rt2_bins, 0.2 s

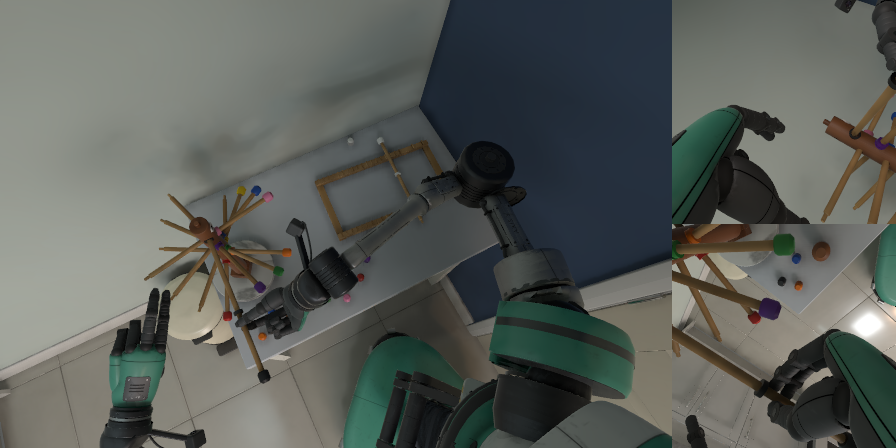R 499 -92 341, 70 69 -18, -12 -13 -98, 6, tips 15 37 124, 24 58 126, 7 58 126, -10 41 61, -21 39 55. L 634 -44 386, 50 -73 -47, 18 62 -77, 96, tips 15 12 123, 23 -106 124, 6 -106 125, -10 -40 66, -22 -39 60. Base. Camera 309 -76 1079, 12 -32 -94, -94 -33 -1

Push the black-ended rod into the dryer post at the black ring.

0 130 126 128 128 128 128 255 128 128 128 128 128 128 128 128 128 128 128 128 128 128 128 128 128 128 128 128 128 0 128 128 128 128 128 128 128 128 128 128 128 128 128 128 128 128 128 128
